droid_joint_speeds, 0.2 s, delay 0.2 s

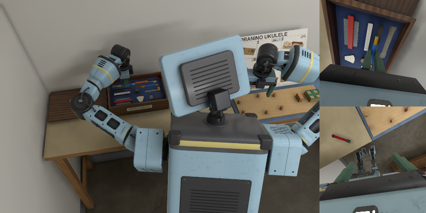R joints -3 136 82 119 -41 97 -104, 322 -174 273, 0 0 -100, 0 -100 0, 110. L joints 140 67 -95 96 -82 100 -47, 504 424 103, 0 -1 -100, 97 23 0, 10. Torso joints 334. Base. Camera -486 137 1183, 62 7 -79, 8 -100 -3

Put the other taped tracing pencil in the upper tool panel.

[0.00, 0.01, 0.00, 0.00, 0.00, 0.00, 0.00, 0.00, -0.10, 0.04, -0.02, -0.01, -0.05, -0.11, -0.06, 0.93, 0.000, 0.000, 0.000, 0.00]
